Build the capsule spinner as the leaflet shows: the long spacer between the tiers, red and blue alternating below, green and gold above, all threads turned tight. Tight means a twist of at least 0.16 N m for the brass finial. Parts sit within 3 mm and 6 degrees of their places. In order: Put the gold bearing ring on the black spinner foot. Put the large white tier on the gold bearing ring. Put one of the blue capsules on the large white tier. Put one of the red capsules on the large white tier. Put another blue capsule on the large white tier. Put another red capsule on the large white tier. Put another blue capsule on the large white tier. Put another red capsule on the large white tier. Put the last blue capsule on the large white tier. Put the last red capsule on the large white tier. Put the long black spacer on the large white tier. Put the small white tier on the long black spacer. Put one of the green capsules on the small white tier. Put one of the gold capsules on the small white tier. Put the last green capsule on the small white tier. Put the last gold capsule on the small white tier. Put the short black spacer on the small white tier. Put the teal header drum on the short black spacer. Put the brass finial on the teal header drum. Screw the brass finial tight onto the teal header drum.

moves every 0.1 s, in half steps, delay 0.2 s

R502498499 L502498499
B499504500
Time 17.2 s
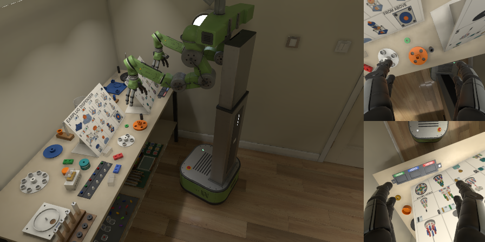C540 R458734689500600500445500416126t518426647i518574647m482574647r482426647e531688669 L426734591500600500555500583126t518574647i518426647m482426647r482574647e498697578

B495514500
B491528500
B487541500
B484550500
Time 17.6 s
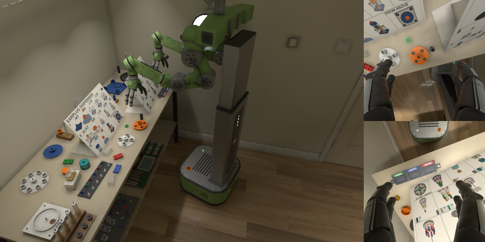C540 R457734686500600499445499416126t518426647i518574647m482574647r482426647e529688663 L425733587500600499555501583126t518574647i518426647m482426647r482574647e496697573

B482553500
B483550500
B486543500
B490532500
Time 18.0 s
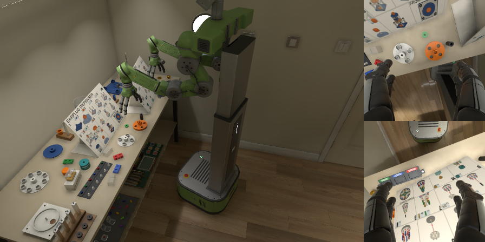C540 R451733661500600500445501416126t518426647i518574647m482574647r482426647e524688642 L418734563500600500555500584126t518574647i518426647m482426647r482574647e490697551

R507502515 L507496515 B495518500
hold
hold
hold
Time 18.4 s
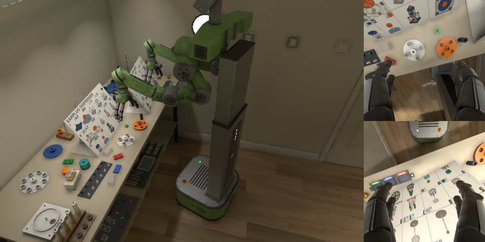C540 R448734653500600500445500416126t518426647i518574647m482574647r482426647e521688633 L416734555500600500555500583126t518574647i518426647m482426647r482574647e488697543

hold
hold
hold
hold
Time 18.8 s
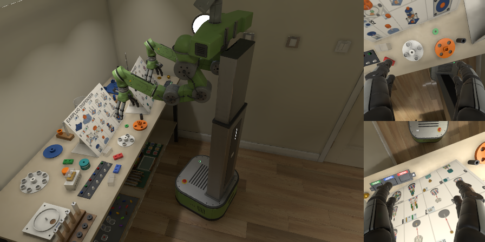C540 R449734654500600500445500417126t518426647i518574647m482574647r482426647e521688633 L416734556500600500555500583126t518574647i518426647m482426647r482574647e488697543

R503500501
hold
hold
hold
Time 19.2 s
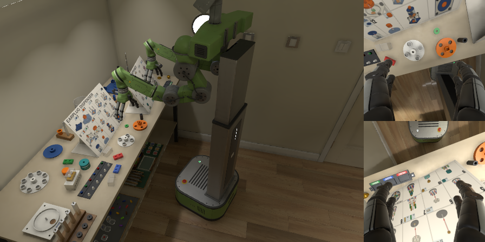C540 R448734654500600500445500416126t518426647i518574647m482574647r482426647e521688633 L416734555500600500555500583126t518574647i518426647m482426647r482574647e488697543

hold
hold
hold
hold
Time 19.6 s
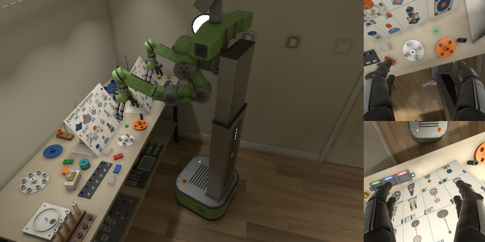C540 R448734654500600500445500416126t518426647i518574647m482574647r482426647e521688633 L416734555500600500555500583126t518574647i518426647m482426647r482574647e488697543

hold
hold
hold
hold
R502500506503494501500 L501498516505502503500
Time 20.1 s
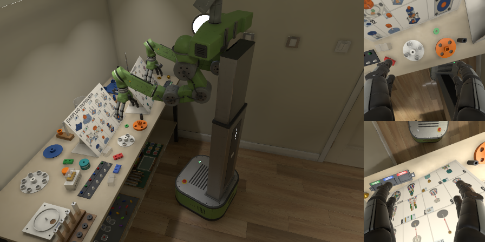C540 R448734654500600500445500416126t518426647i518574647m482574647r482426647e521688633 L416734556500600500555500583126t518574647i518426647m482426647r482574647e488697543

R502504514507488502500t500503500i500498500m500498500r500502500 L497498537511502507500t500497500i500503500m500503500r500497500
R504508526511480503500t500508500i500492500m500492500r500508500 L493498563519504513500t500492500i500509500m500509500r500491500
R505510534514472504500t500512500i500488500m500488500r500512500 L489496585526508517500t500488500i500512500m500512500r500488500
R504508539516466503500t500511500i500489500m500489500r500511500 L486492597529510520500t500489500i500511500m500511500r500489500
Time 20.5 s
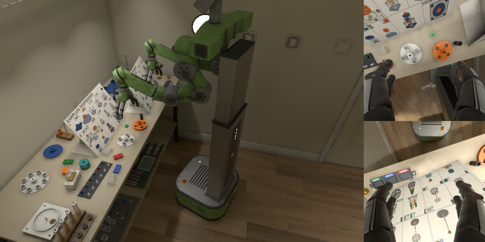C540 R448735657499600504452503412125t518430647i518571647m482571647r482429647e522689633 L415734563496600507556497583125t518571647i518430647m482430647r482570647e488699543

R503508541518466503500t500508500i500489500m500489500r500511500 L486488595530508522500t500492500i500511500m500511500r500489500
R503508541520466502500t500506500i500489500m500489500r500511500 L485484591528508523500t500494500i500511500m500511500r500489500
R502508539521466502500t500504500i500489500m500489500r500511500 L485478586527510525500t500495500i500511500m500511500r500489500
R502506539521466502500t500505500i500489500m500489500r500511500 L487474584527510527500t500495500i500511500m500511500r500489500
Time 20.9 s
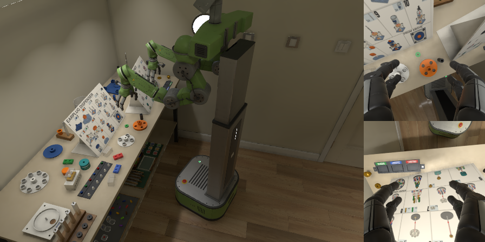C540 R448737665495599515474513404098t518442647i518556647m482556647r482444647e524691633 L411732583483595527562490577098t518558647i518444647m482444647r482556647e489705545

R504504539521466500500t500507500i500489497m500489497r500511497 L487470579527508527500t500493500i500511500m500511500r500489500
R503502537521466500500t500508500i500489493m500489493r500511493 L486464576527508527500t500492500i500511500m500511500r500489500
R503500537521466500500t500509499i500488487m500488487r500512487 L489462573525508528500t500491500i500512500m500512500r500488500
R503500537522466497500t500509497i500488486m500488486r500512486 L492458568524508530500t500491500i500512500m500512500r500488500
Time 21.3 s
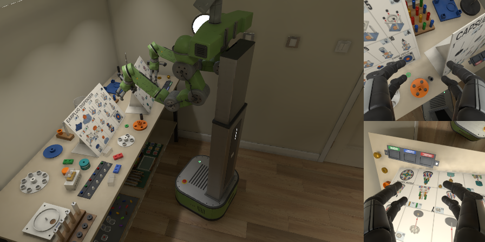C540 R448738674489596527498527404076t518449647i518542644m482542644r482458644e527693633 L407726600469584544569488571077t518550647i518457647m482457647r482543647e490710546

R503498535522466495500t500509493i500496493m500496493r500504493 L493454563524508530500t500491500i500512500m500512500r500488500
R502498533522468495500t500509490i500497495m500497495r500503495 L493450559524508530500t500492500i500505500m500505500r500495500
R502496533522468495500t500511487i500498498m500498498r500502498 L497448558522506531500t500489500i500505500m500505500r500495500
R502496533523468495500t500510495i500496498m500496498r500504498 L500446552522506531500t500488500
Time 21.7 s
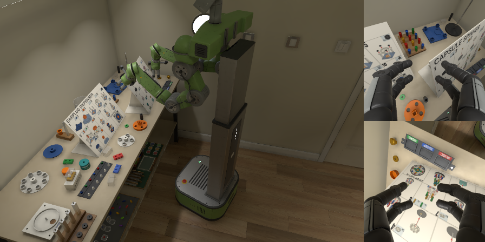C540 R448738682484591538522541412055t518461641i518532632m482532632r482468632e530695633 L405717614456568559575492565054t518540647i518469647m482469647r482531647e491713547

R502492533523468495500t500508501i500488495m500488495r500512495 L502446547522506531500t500494498i500513497m500513497r500487497
R503492530525470492500t500497502i500499500m500499500r500501500 L503456535517504526500t500498500i500501500m500501500r500499500
R503490529525470492500t500499496i500502501m500502501r500498501 L503468522512502517500t500498500i500499500m500499500r500501500
R502490527525470492500t500500495i500504502m500504502r500496502 L502482512507502508500
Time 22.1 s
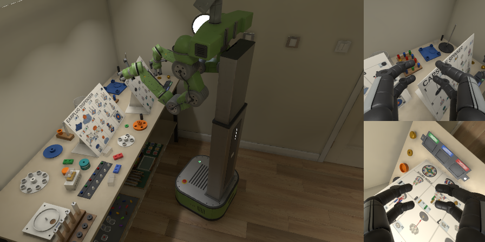C540 R448736689478585548543553427037t518471637i518524628m482524628r482476628e533697632 L404706624446549569578499562037t518530646i518477646m482477646r482523646e493716547

R504490526525472492500t500502496i500503501m500503501r500497501 Lt500498500
R503488524524472490500t500501498 L502500499
R503488522524472490500
R503484522524474490500
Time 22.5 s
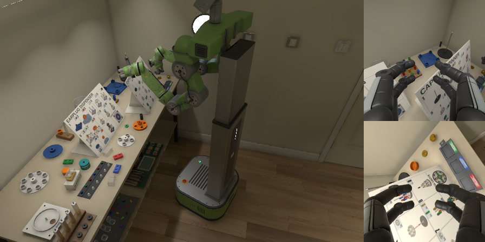C540 R448734695472577557560560447043t518470631i518529631m482529631r482471631e536699631 L404704626445545570579500561039t518528647i518472647m482472647r482528647e494717547

R505486522526474490500
R504484520525474488500
R504484518525476488500
R504482518525476488500
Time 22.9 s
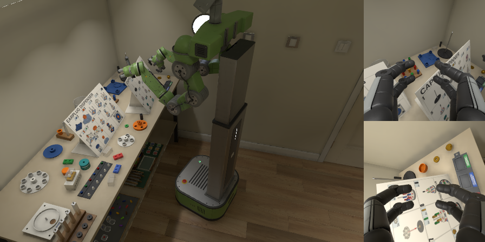C540 R448731700467569564573562472043t518470630i518529631m482529631r482471631e540700630 L404704626445545570579500561039t518528647i518472647m482472647r482528647e494717547

R504482518527476487500
R503480516527476487500
R504480513527478487500
R506480511527478487500
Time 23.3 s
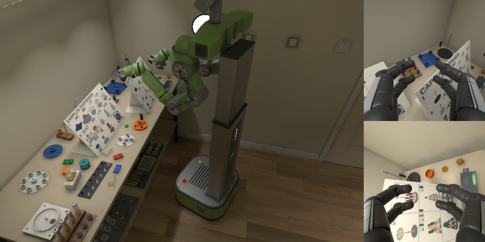C540 R448727704461560570582557496043t518470630i518529631m482529631r482471631e543701630 L404704626445545570579500561039t518528647i518472647m482472647r482528647e494717547

R506480511527478485500
R506478511529480485500
R505476509529480485500
R504476507529480487500
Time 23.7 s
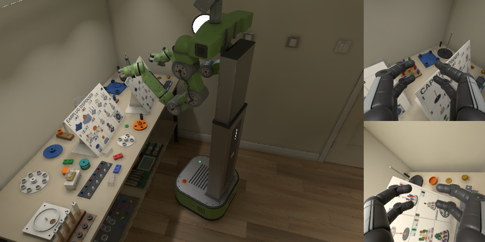C540 R449723706456550574586547520043t518470630i518529631m482529631r482471631e546702628 L404704626445545570579500561039t518528647i518472647m482472647r482528647e494717547

R504476507529482487500
R506476505531482484500
R505476503531482484500
R507476502531484484500
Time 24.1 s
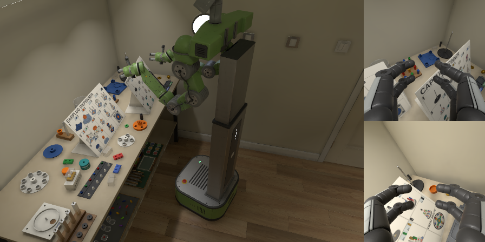C540 R449718708450539577586531540043t518470630i518529631m482529631r482471631e550703627 L404704626445545570579500561039t518528647i518472647m482472647r482528647e494717547

R507474502531484484500
R506474500531484484500
R506474498531486484500
R507472496531486484500
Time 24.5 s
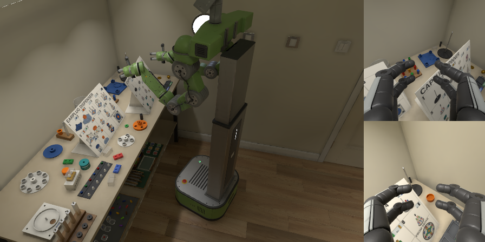C540 R450713708445529578583510555043t518470630i518529631m482529631r482471631e553703625 L404704626445545570579500561039t518528647i518472647m482472647r482528647e494717547

R507472496533486483500
R506472494533488483500
R506472494531488486500
R503466497529490497500
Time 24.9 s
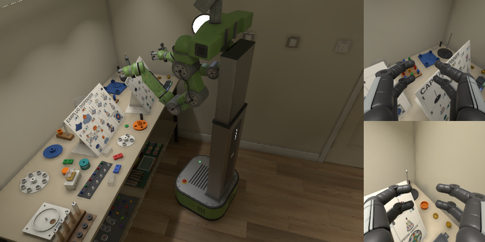C540 R451707708440518578577487562043t518470630i518529631m482529631r482471631e557703624 L404704626445545570579500561039t518528647i518472647m482472647r482528647e494717547

R498460501524492511500
R489456499520492523500
R484456495515490529500
R479460488513486529500
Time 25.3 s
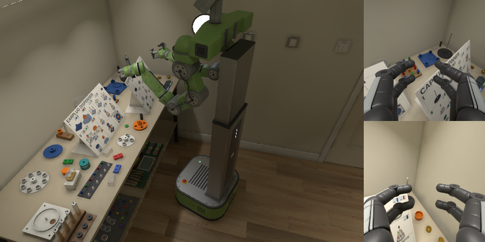C540 R450699707435501576574479564043t518470630i518529631m482529631r482471631e558706623 L404704626445545570579500561039t518528647i518472647m482472647r482528647e494717547

R475466481510480526500
R470476472507474523500
R466484465504470520500
R464496459502468514500
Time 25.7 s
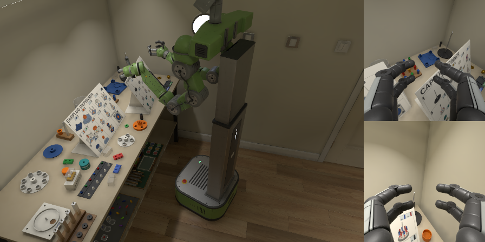C540 R444691703427483566568488572043t518470630i518529631m482529631r482471631e556713624 L404704626445545570579500561039t518528647i518472647m482472647r482528647e494717547

R463502455501466510500
R468504453501464502500 Le486524509
R475500453503466497500
R488498468503478497500e502450499 Le493512504
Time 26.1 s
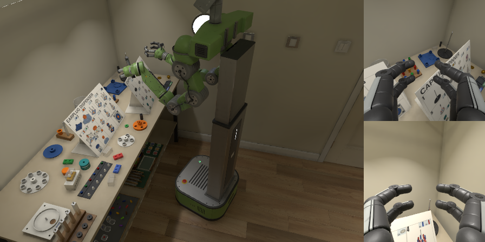C540 R436691694415477548550492586043t518470630i518530631m482530631r482470631e555713625 L404704626445545570579500561039t518528647i518472647m482472647r482528647e493719548

Re500474500
hold
R502500499
hold
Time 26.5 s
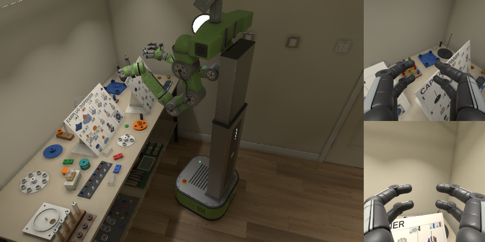C540 R434691690411478539542490590043t518470630i518530631m482530631r482470631e556707625 L404704626445545570579500561039t518528647i518472647m482472647r482528647e492720548

hold
R501498497
L503496497
R503496497
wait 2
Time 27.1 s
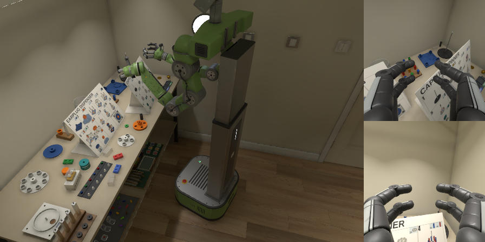C540 R434691690410478539542490590043t518470630i518530631m482530631r482470631e556707625 L404704625445545570579500561039t518528647i518472647m482472647r482528647e492720548

hold
R494506481499488492500
R489516464501476483500e502460499
R492530461499474477500e502476499
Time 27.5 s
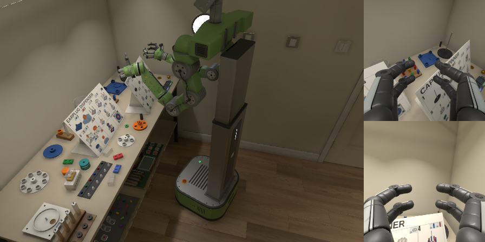C540 R433691689409480536539489591043t518470630i518530631m482530631r482470631e556704625 L404704626445545570579500561039t518528647i518472647m482472647r482528647e492720548

R497542471495478472500e503494501
R503552482492484467500e503494501 Le500500500
R508558491489490464500e501498502
R515554500487496464500e500498500
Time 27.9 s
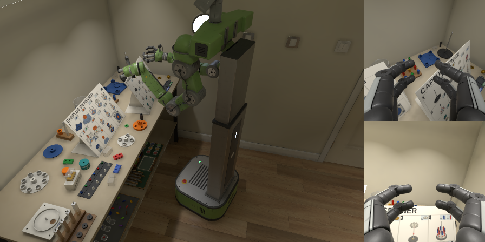C540 R432700682402498522522486597043t518470630i518530631m482530631r482470631e557701625 L404704625445545570579500561039t518528647i518472647m482472647r482528647e492720548

R518542503485498467500e501498502
R520516496484500469500e499496503
R520490491482502470500e497494503
R525472494483508472500e493494504
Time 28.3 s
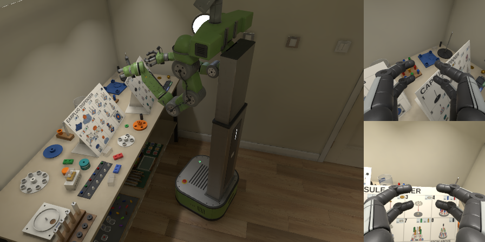C540 R435709682404523518517491598043t518470630i518530631m482530631r482470631e557701625 L404704625445545570579500561039t518528647i518472647m482472647r482528647e492720548

R529470499483512474500
R526474502485512480500
R520480504489510487500
R511488503496506493500
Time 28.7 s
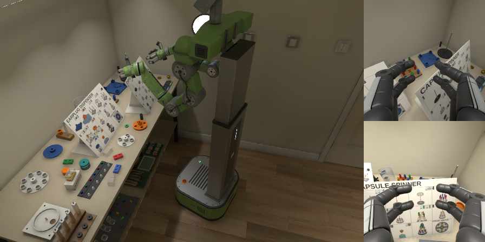C540 R440705681412542521522499597043t518470630i518530631m482530631r482470631e556700625 L404703625445545570579500561039t518528647i518472647m482472647r482528647e491721549

hold
R501498497
hold
hold
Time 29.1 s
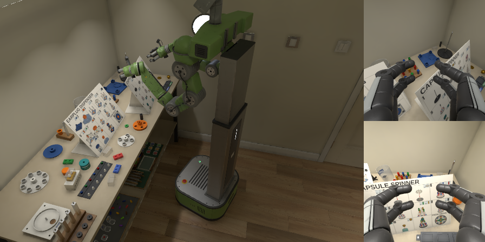C540 R441704682414545522525500597043t518470630i518530631m482530631r482470631e555700626 L404704625445545570579500561039t518528647i518472647m482472647r482528647e491721549

hold
R500490487498498494500 L514500491
R498478475496496489500 L526500483
R493460458494494481500 L545498469
R491450446494492475500 L555498462
R493454452495492477500 L550498465
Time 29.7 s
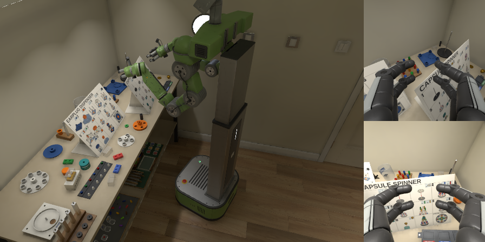C540 R441701679416550520523500597043t518470630i518530631m482530631r482470631e552700627 L408704623445545570579500561039t518528647i518472647m482472647r482528647e496722546

R497468465496494482500 L537498478
R498484482 L520500490
hold
L502500499
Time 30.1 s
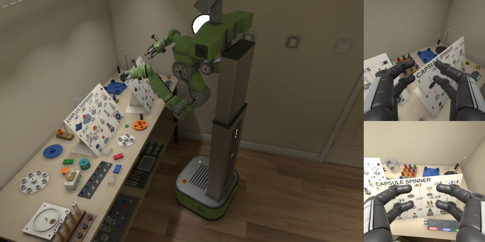C540 R440693670423562515519500598043t518470630i518530631m482530631r482470631e544697630 L417703617445545570579500561039t518528647i518472647m482472647r482528647e503722541

hold
hold
hold
hold
